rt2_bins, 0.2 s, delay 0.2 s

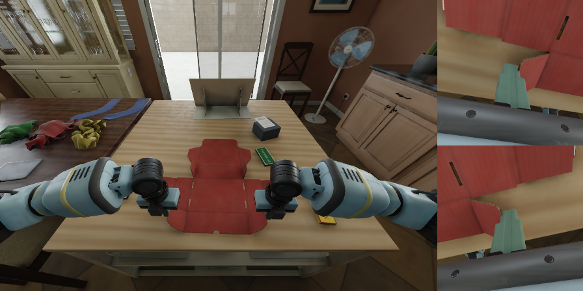R 412 -167 53, -1 -2 -100, -3 -100 2, 0. L 422 178 53, 0 1 -100, -3 -100 -1, 0. Base. Head 0 42. Camera 203 0 560, 74 0 -67, 0 -100 0

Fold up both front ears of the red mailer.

0 129 144 133 129 127 128 255 127 112 132 127 128 128 255 128 128 128 128 128
